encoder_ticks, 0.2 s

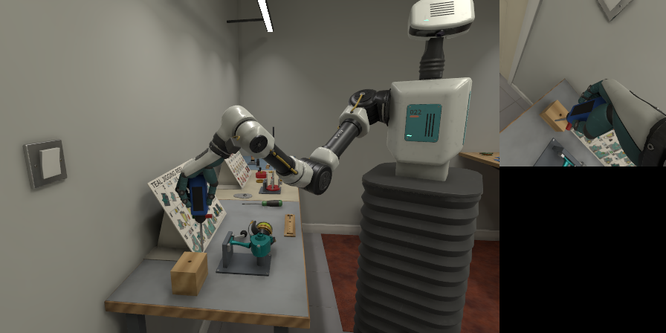R joints 48 13 77 -20 -97 30, 585 -417 1061, -9 -11 -99, 68 -73 2, 35, tips 16 23 124, 22 72 125, 3 73 126, -13 72 121, -27 68 109. Torso joints 390. Base. Camera 1056 116 1300, -77 -60 -21, -61 79 -2
2597,2192,2919,1817,940,2385,35,16,23,124,22,72,125,3,73,126,-13,72,121,-27,68,109,390,0,0,2048

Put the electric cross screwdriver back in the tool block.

2622,2228,2822,1814,989,2447,20,15,61,108,20,50,119,4,61,122,-12,66,120,-27,68,109,390,0,0,2048
